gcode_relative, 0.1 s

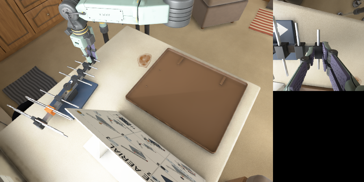R 435 -235 88, 0 0 -100, -76 65 0, 17. Base. Camera 1043 -150 671, -53 10 -84, 26 97 -4

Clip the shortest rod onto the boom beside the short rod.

G91 G1 X0.0 Y0.0 Z1.1 A0.0 B0.0 C0.0 S7.6
